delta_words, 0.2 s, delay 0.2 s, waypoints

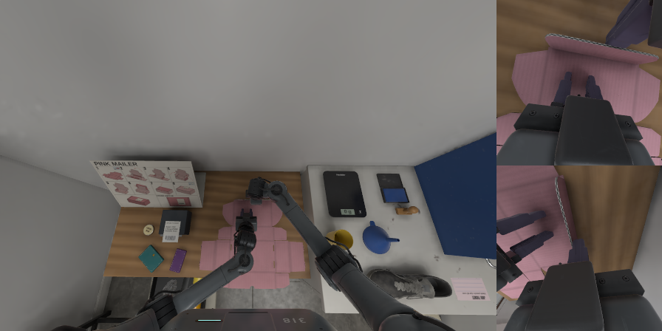R 34 885 176, 0 100 4, 1 -4 100, 0. L -8 926 108, 1 79 62, 100 0 -1, 30. Base. Head 0 69. Camera 1747, 0 93 36, 100 0 0

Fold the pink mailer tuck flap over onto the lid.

R down 5 near 13 tipnear 1 open 1 L down 6 away 1 tipnear 1 B500500500 E500500
